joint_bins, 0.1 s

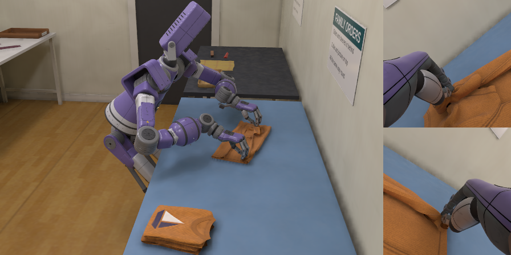R joints 67 59 -54 128 4 -65 70, 545 -199 833, 42 0 -91, 91 0 42, 0, tips 17 48 121, 21 58 126, 4 52 124, -13 49 122. L joints 84 45 -73 131 2 -85 77, 530 102 851, 42 0 -91, -91 0 -42, 0, tips 14 -48 121, 21 -53 125, 4 -56 125, -12 -50 122. Torso joints 335. Base. Camera 913 -1797 1720, -33 85 -42, 93 36 0

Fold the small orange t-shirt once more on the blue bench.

127 128 128 129 126 128 129 0 128 128 128 128 128 128 128 128 128 128 128 128 126 129 127 129 124 128 129 0 128 128 128 128 128 128 128 128 128 128 128 128 128 128 128 128
